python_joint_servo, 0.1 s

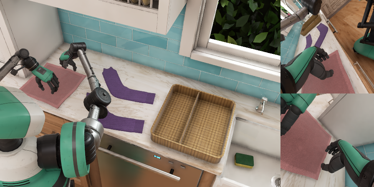R joints 81 15 -46 46 65 -70 -43, 713 -120 987, 17 -11 -98, 55 84 0, 45, tips 15 16 124, 21 77 126, 4 77 125, -12 78 122, -27 79 109. L joints 85 10 -64 51 103 -92 -75, 550 -13 983, -1 -1 -100, 44 90 -1, 45, tips 15 -17 124, 21 -76 125, 4 -77 125, -12 -78 122, -27 -80 109. Torso joints 254. Base. Camera -526 -341 2030, 69 -10 -72, -13 -99 2
right.servo_j([1.405, 0.267, -0.795, 0.805, 1.135, -1.218, -0.743])
right.gripper.move(0.045)
right.move_thumb(0.015, 0.016, 0.124)
right.move_index(0.021, 0.077, 0.126)
right.move_middle(0.004, 0.077, 0.125)
right.move_ring(-0.012, 0.078, 0.122)
right.move_little(-0.027, 0.079, 0.109)
left.servo_j([1.490, 0.171, -1.125, 0.883, 1.798, -1.612, -1.315])
left.gripper.move(0.045)
left.move_thumb(0.015, -0.017, 0.124)
left.move_index(0.021, -0.076, 0.125)
left.move_middle(0.004, -0.077, 0.125)
left.move_ring(-0.012, -0.078, 0.122)
left.move_little(-0.027, -0.080, 0.109)
torso.move(0.254)
base.move(0.000, 0.000, 0.000)

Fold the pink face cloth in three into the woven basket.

right.servo_j([1.407, 0.226, -0.793, 0.713, 1.147, -1.181, -0.832])
right.move_index(0.021, 0.076, 0.126)
right.move_middle(0.004, 0.076, 0.125)
left.servo_j([1.485, 0.129, -1.137, 0.804, 1.788, -1.645, -1.426])
left.move_thumb(0.015, -0.016, 0.124)
